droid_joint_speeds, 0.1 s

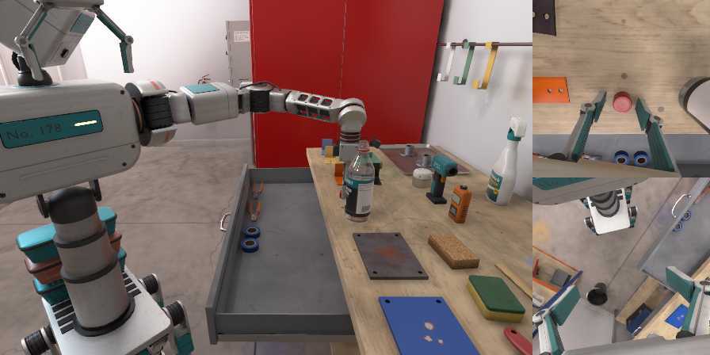R joints 143 2 -86 74 -90 134 -147, 340 44 607, 0 0 -100, 0 100 0, 144. L joints 101 77 -108 66 -116 101 -10, 489 732 181, 0 0 -100, 54 -84 0, 56. Torso joints 297. Camera 1025 -132 650, -68 62 -39, 68 73 -3

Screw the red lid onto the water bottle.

[0.00, 0.00, 0.00, 0.00, 0.00, 0.00, 0.00, 0.00, -0.07, -0.01, 0.01, -0.01, 0.05, -0.08, 0.03, 0.61, 0.000]
